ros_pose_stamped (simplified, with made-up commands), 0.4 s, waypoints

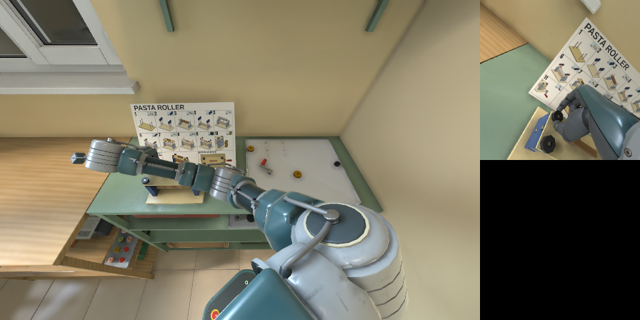R 624 -9 123, 1 -1 -100, 80 -60 2, 7, tips 11 32 122, 16 63 125, 7 45 63, -10 43 56, -22 42 51. Base. Head -39 50. Camera 116 -49 619, 50 -40 -77, -63 -78 0
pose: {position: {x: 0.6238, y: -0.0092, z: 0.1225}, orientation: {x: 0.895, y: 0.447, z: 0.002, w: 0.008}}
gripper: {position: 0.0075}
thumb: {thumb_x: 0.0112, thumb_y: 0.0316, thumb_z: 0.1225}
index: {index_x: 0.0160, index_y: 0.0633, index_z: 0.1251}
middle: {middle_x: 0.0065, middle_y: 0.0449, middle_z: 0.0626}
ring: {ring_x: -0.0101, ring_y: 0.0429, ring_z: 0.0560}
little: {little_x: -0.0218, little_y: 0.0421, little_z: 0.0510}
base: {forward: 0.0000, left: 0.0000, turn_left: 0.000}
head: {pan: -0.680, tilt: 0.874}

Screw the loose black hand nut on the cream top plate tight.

pose: {position: {x: 0.6236, y: -0.0096, z: 0.1233}, orientation: {x: 0.896, y: 0.445, z: 0.001, w: 0.008}}
gripper: {position: 0.0000}
thumb: {thumb_x: 0.0280, thumb_y: 0.0697, thumb_z: 0.1024}
index: {index_x: 0.0260, index_y: 0.0204, index_z: 0.1001}
middle: {middle_x: 0.0065, middle_y: 0.0447, middle_z: 0.0630}
ring: {ring_x: -0.0105, ring_y: 0.0424, ring_z: 0.0558}
little: {little_x: -0.0214, little_y: 0.0421, little_z: 0.0508}
